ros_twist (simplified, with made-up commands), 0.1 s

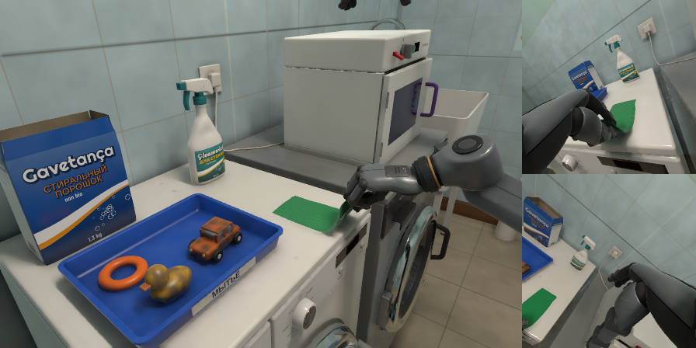R 500 35 417, 0 0 -100, 100 0 0, 96, tips 17 -13 122, 29 106 123, 6 107 125, -18 107 121. L 444 164 42, 46 0 -89, -78 -49 -40, 0, tips 17 -41 124, 24 -58 125, 6 -44 75, -13 -40 67. Camera 212 734 396, 59 -69 -43, -77 -63 -4

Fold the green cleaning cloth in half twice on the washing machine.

right_twist: {linear: {x: 0.000, y: 0.000, z: 0.000}, angular: {x: 0.00, y: 0.00, z: 0.00}}
right_gripper: {position: 0.096}
right_thumb: {thumb_x: 0.000, thumb_y: 0.000, thumb_z: 0.000}
right_index: {index_x: 0.000, index_y: 0.000, index_z: 0.000}
right_middle: {middle_x: 0.000, middle_y: 0.000, middle_z: 0.000}
right_ring: {ring_x: 0.000, ring_y: 0.000, ring_z: 0.000}
left_twist: {linear: {x: 0.083, y: 0.000, z: 0.072}, angular: {x: -0.04, y: 0.56, z: 0.01}}
left_gripper: {position: 0.000}
left_thumb: {thumb_x: 0.002, thumb_y: 0.017, thumb_z: -0.001}
left_index: {index_x: -0.002, index_y: 0.019, index_z: -0.007}
left_middle: {middle_x: 0.000, middle_y: 0.000, middle_z: 0.000}
left_ring: {ring_x: 0.000, ring_y: 0.000, ring_z: 0.000}
